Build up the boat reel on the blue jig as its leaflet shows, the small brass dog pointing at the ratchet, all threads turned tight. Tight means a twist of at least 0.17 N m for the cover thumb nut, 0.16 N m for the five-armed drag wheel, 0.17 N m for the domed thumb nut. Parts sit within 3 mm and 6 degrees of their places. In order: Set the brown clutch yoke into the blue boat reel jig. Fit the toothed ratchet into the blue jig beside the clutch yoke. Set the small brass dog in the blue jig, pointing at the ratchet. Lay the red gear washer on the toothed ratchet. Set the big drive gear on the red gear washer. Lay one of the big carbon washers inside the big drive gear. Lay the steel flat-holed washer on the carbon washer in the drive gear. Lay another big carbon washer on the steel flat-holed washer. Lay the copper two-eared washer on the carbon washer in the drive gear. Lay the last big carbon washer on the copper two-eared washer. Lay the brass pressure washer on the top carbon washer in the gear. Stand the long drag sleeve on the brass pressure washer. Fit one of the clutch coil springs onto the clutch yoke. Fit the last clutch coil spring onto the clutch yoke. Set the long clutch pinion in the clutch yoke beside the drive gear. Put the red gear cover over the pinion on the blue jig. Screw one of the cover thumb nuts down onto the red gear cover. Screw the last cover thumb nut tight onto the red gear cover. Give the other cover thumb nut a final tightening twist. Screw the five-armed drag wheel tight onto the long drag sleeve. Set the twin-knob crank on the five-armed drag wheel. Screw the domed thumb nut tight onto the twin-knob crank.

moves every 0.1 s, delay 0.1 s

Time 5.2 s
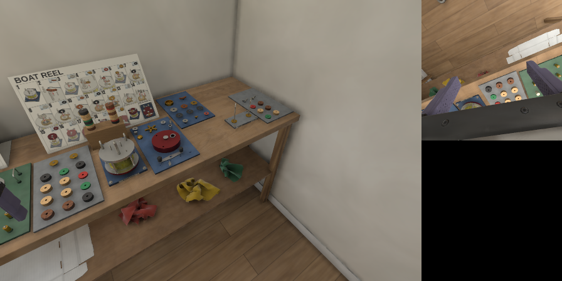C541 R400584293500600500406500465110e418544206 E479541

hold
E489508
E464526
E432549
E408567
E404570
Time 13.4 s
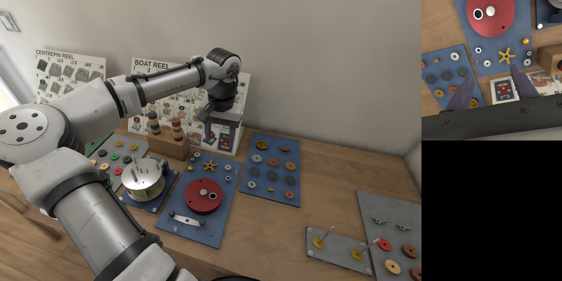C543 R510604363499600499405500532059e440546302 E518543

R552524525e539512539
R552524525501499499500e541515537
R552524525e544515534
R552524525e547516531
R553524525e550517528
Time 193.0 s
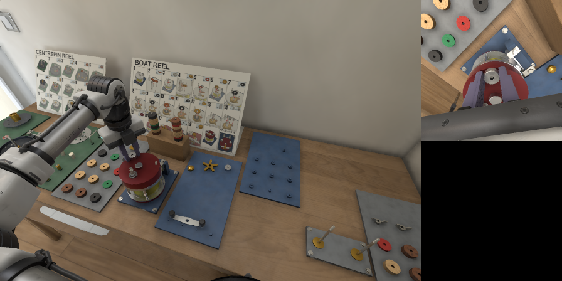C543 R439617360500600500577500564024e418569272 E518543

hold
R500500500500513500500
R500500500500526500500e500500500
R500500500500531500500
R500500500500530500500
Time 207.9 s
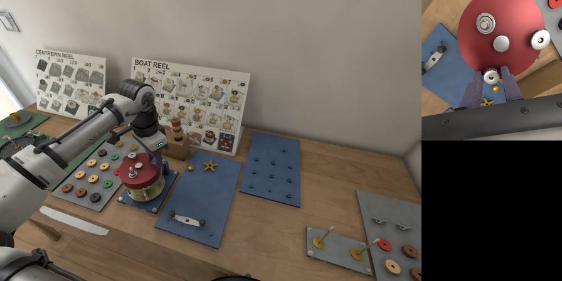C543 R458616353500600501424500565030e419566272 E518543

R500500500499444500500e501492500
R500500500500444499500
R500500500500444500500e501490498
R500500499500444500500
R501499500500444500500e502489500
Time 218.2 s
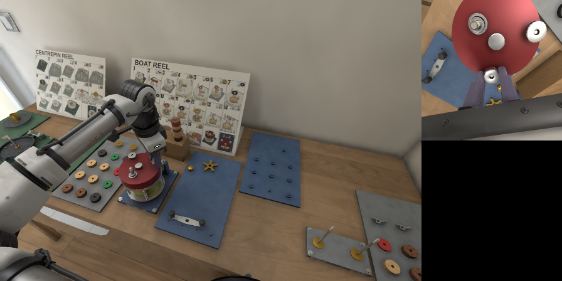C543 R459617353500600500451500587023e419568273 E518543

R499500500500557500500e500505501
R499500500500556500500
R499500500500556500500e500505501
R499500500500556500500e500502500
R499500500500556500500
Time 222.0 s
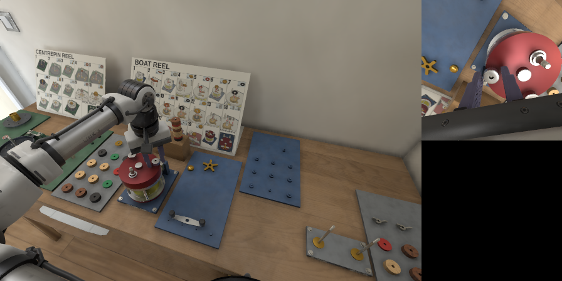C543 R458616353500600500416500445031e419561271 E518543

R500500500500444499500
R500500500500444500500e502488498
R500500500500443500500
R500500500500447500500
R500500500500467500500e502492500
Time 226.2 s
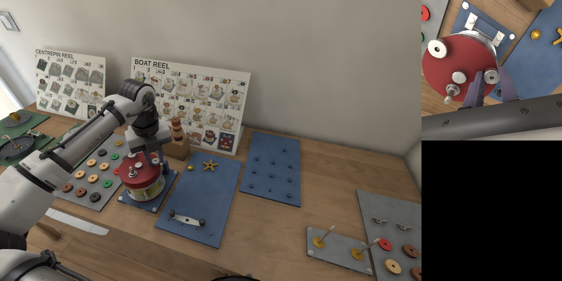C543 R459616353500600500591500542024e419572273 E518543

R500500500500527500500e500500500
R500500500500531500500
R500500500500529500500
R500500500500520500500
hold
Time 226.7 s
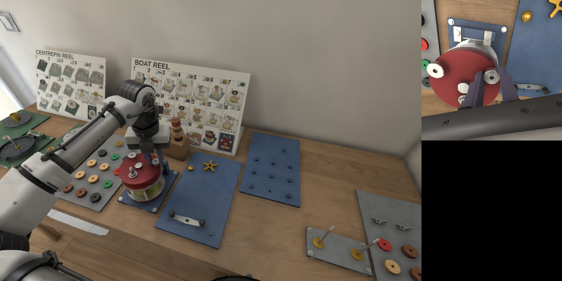C543 R459617353500600500600500499024e419573274 E518543

hold
hold
R499500500500500500510
R499500500500500500508
hold
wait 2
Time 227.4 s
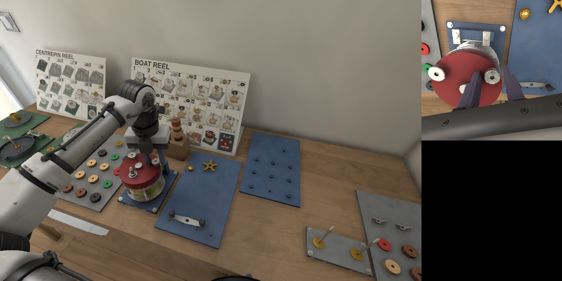C543 R458617353500600500600500496032e419574274 E518543

hold
R501497500
R501491500e500491499
R499483500500496500500e501482500
R497477501500489500500e501473497
R494476502500480500500e502471497
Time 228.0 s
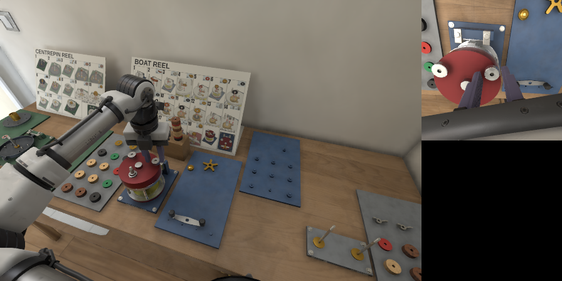C543 R458612353500600500600500499032e419570273 E518543

R490479503500472500500e502478497
R485484505500467500500e502485498
R480492507500466500500e501491498
R477499507500466500500e500495497
R477506507500466500500e500498498
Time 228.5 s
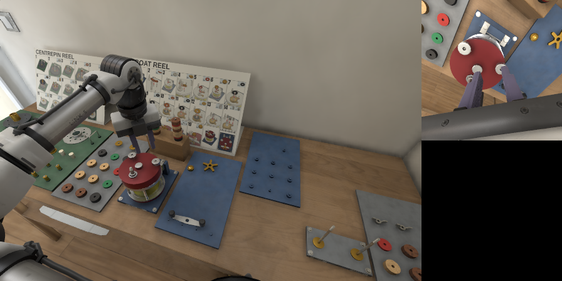C543 R452603356500600500588500548032e420559272 E518543

R479511507500465500500e500501500
R482515506500465500500e499503499
R485518505500468500500e499504500
R487520504500472500500
R492519503500480500500
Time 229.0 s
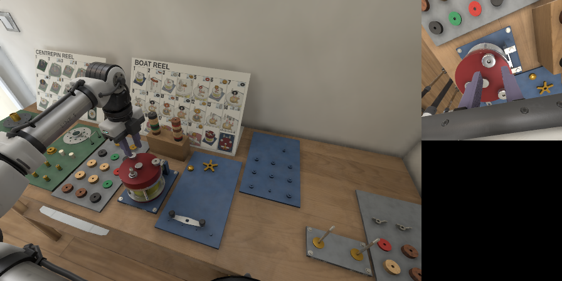C543 R441610359500600500541500591032e419560272 E518543

R496517501500489500500
R498511501501495501500
hold
R500501500500500500500
hold
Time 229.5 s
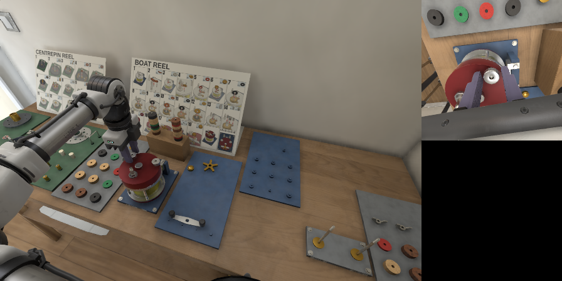C543 R438617360500600500522500598032e419563272 E518543

hold
R500500500500500500468
hold
hold
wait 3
R500500500500513500500
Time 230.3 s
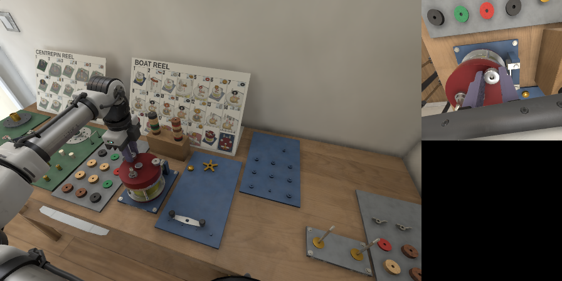C543 R438617360500600500522500598024e419564272 E518543

R500500500500537500500e500502501
R500500500500553500500
R500500500500558500500e500504502
R500500500500559500500
R500500500500560500500e500503501
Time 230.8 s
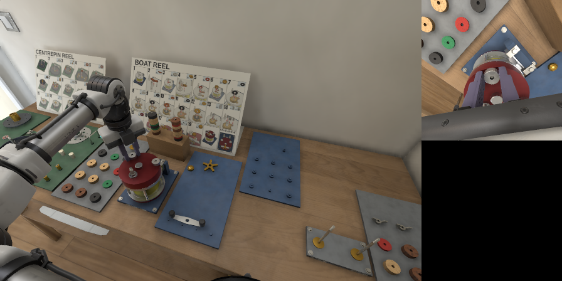C543 R438617360500600500584500554024e419565272 E518543

R500500500500546500500
R500500500500523500500
hold
hold
R499500500500501500538
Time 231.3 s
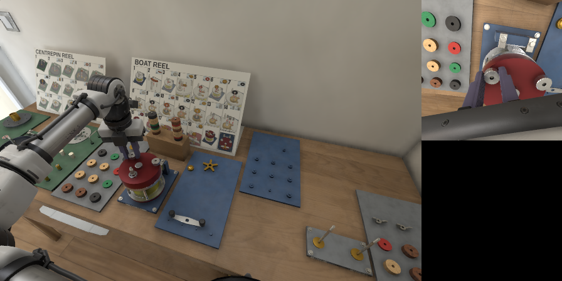C543 R439616360500600500600500505024e419566272 E518543

hold
hold
hold
R500500500
hold
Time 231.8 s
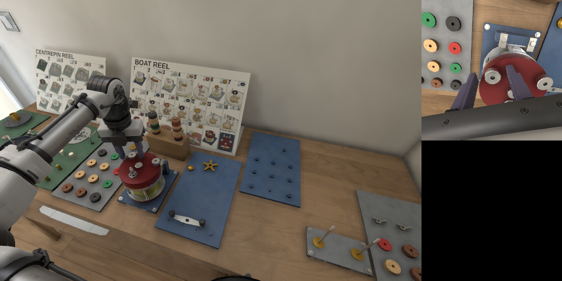C543 R438616360500600500600500504055e419566272 E518543

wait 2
R500499500
R500494500
R502487500500499500500
R509480501500496500500
R517477503500492500500e504485506
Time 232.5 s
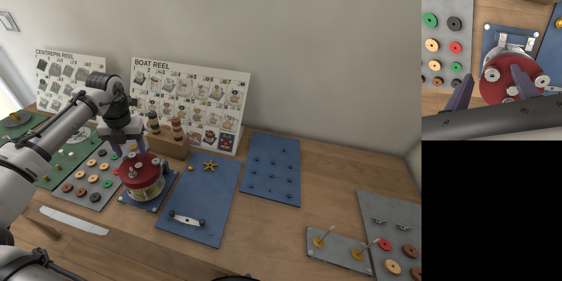C543 R439614360500600500600500504062e419565273 E518543

R526482505500485500500e505486509
R534490507500478500500e506490513
R536498508500473500500e507493516
R536503508500471500500e507494515
R534506507500469500500e507496515
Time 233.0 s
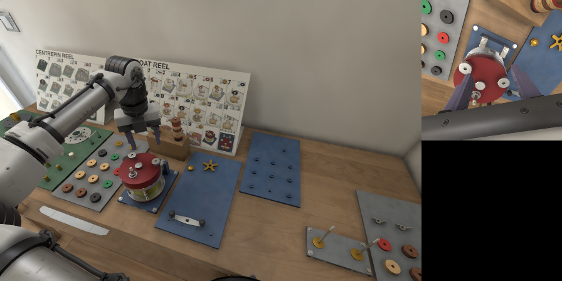C543 R453607363500600500593500536062e422559279 E518543

R534508506500469499500e508497517
R534510507500469499500e508499517
R533512507500469500500e509497517
R532514506500469500500
R531515506500469500500
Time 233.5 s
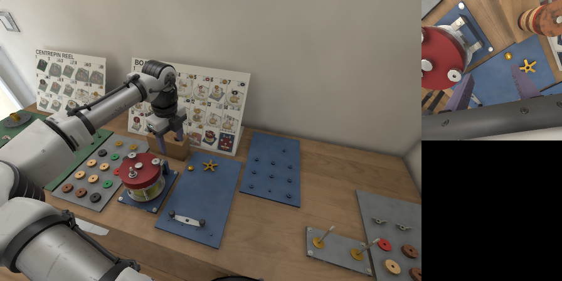C543 R472611366500600500559500581062e427557288 E518543

R531517506500469500500
R530518506500469500500e511502518
R529520506500469499500e511501517
R527522506500469499500
R525525505500469500500
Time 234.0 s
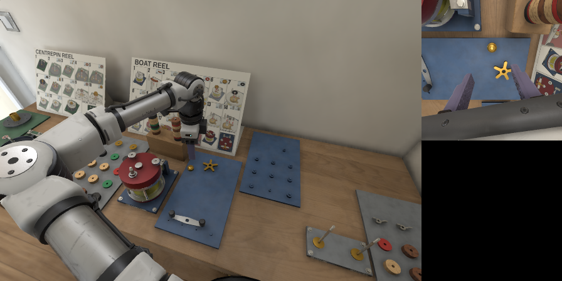C543 R488621369500600500505500600062e432558298 E518543

R524528505500471500500
R520530504500477500500e510512515
R516532503500483500500e508512512
R509526502500490500500e505511508
R504518501500496500500e502507503
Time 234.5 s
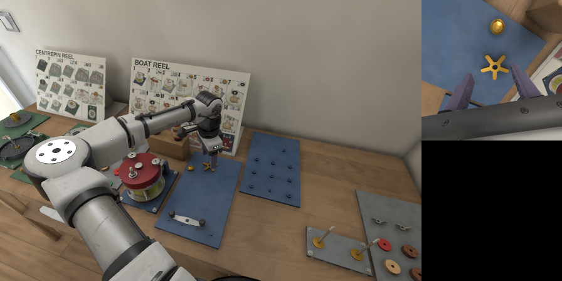C543 R500636371500600500459500591062e438565307 E518543

R501509500e500503500
R500502500e499501499
hold
hold
R499505500
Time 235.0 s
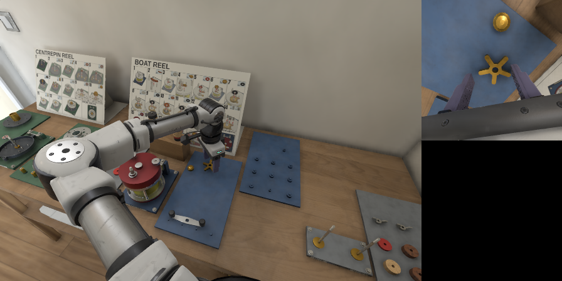C543 R501641372500600500456500590062e439566308 E518543

R499509501
R499511501
R500509500
R500506500
R500502500
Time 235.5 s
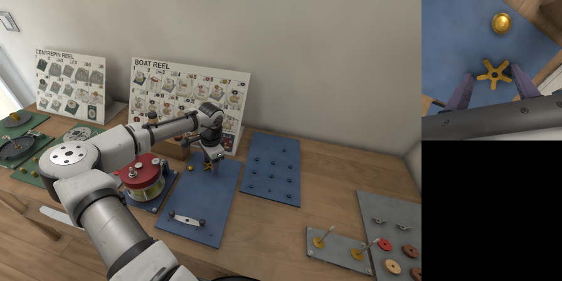C543 R501645372500600500456500590062e439569308 E518543

hold
hold
R500500500500499500460
R500500500500499500460
R500500500500500500460
R500500500500500500460
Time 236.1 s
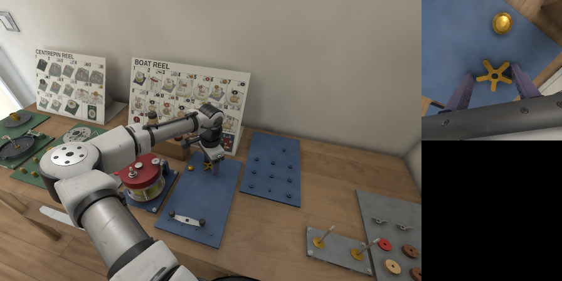C543 R501645372500600500455500589058e439569308 E518543

R500500500500500500460
R500500500500500500460
R500500500500500500460
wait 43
R500497500
R500492500
R499484499500498500500
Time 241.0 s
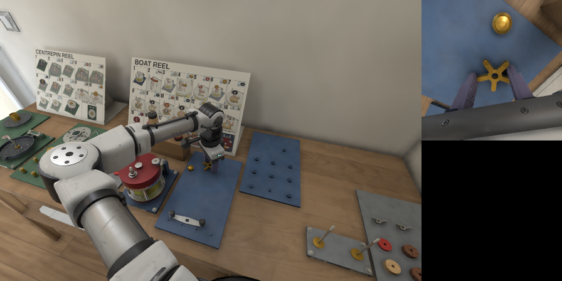C543 R501645372500600500455500589049e439569308 E518543

R498475498500494500500
R495468497500488500500e497479493
R491465496500480500500
R488466494500473500500
R486471492500469500500
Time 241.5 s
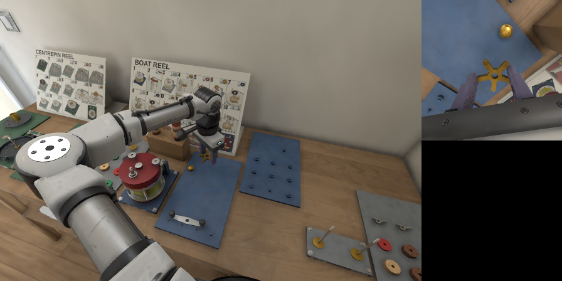C543 R498630370500600500435500576049e437561305 E518543

R484474492500468500500e493480484
R481476491499468500500e492481482
R479478489499468500500e492481480
R478480488500468500500e491483478
R477482488500468500500e490486476
